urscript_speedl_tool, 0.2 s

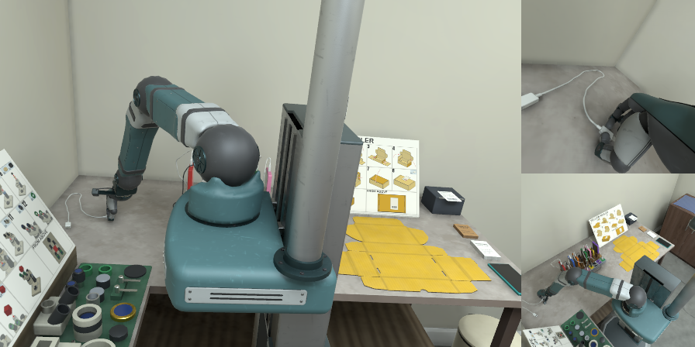R -434 711 1288, -18 98 -1, -37 -6 93, 3, tips 19 33 106, 19 57 107, 7 45 63. Base. Camera 707, 4 37 93, 100 -10 0

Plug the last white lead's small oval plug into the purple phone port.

speedl(in_tool([-0.033, 0.000, -0.002, 0.06, -0.41, -0.54]), a=5)
rq_move(255)
set_thumb([0.000, 0.000, 0.000])
set_index([0.000, 0.000, 0.000])
set_middle([0.000, 0.000, 0.000])
set_base([0.000, 0.000, 0.00])
